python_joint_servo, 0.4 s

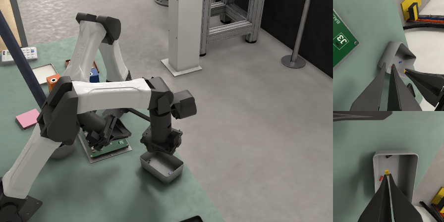R joints 48 38 64 74 84 54, 303 54 78, -3 12 -99, 10 99 11, 5. L joints 81 18 106 70 134 7, 213 73 88, 66 28 -70, 71 7 70, 10. Camera 720 -691 916, -34 70 -63, 90 44 0
right.servo_j([0.846, 0.666, 1.118, 1.289, 1.469, 0.949])
right.gripper.move(0.005)
left.servo_j([1.409, 0.310, 1.842, 1.228, 2.337, 0.116])
left.gripper.move(0.010)

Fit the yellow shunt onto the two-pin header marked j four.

right.servo_j([0.814, 0.697, 1.123, 1.318, 1.189, 0.689])
right.gripper.move(0.002)
left.servo_j([1.423, 0.426, 1.783, 1.186, 2.534, -0.052])
